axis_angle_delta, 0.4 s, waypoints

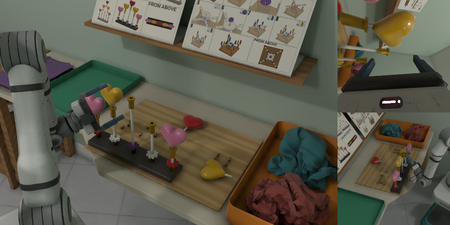R 401 213 1050, 91 -27 33, -20 42 89, 110. Base. Camera -91 -639 1685, 54 62 -57, 77 -64 2

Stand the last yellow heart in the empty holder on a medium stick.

position: 1.0 -7.8 2.5; rotation: 0.79 -0.34 -0.52 25.7
base: 0.0 0.0 0.0
